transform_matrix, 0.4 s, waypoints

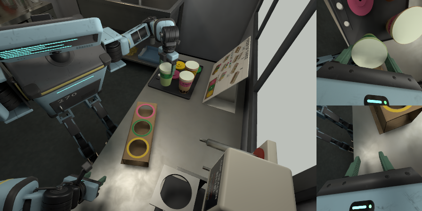R 507 -143 73, -31 49 -82, 84 54 0, 55. L 288 464 159, 0 0 -100, 100 -7 0, 87. Base. Camera 801 -117 751, -45 46 -77, 69 73 3
right matrix: -0.442 0.842 -0.310 0.507 0.686 0.540 0.487 -0.143 0.578 0.002 -0.816 0.073; gripper: 0.055
left matrix: 0.072 0.997 0.001 0.288 0.997 -0.072 0.001 0.464 0.001 0.001 -1.000 0.159; gripper: 0.087
base: 0.000 0.000 0.000

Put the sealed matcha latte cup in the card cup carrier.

right matrix: -0.441 0.842 -0.310 0.508 0.686 0.540 0.488 -0.144 0.578 0.002 -0.816 0.072
left matrix: 0.040 0.999 0.004 0.336 0.999 -0.039 -0.001 0.324 -0.001 0.004 -1.000 0.201; gripper: 0.077
